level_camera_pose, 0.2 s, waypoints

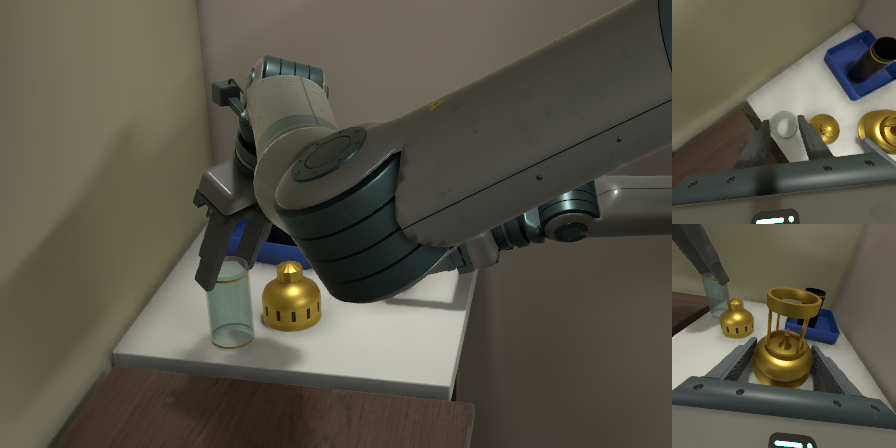R 24 646 1176, -91 35 21, 22 0 98, 99. L -149 572 1030, -33 90 30, 67 0 75, 51. Base. Camera 675, -2 45 89, 100 4 0
R506661544409535521522500598099 L463643508467590530567500575051 B500500500

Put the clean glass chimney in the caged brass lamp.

R506661544408535521522500598089 L464631508467590530567500574046
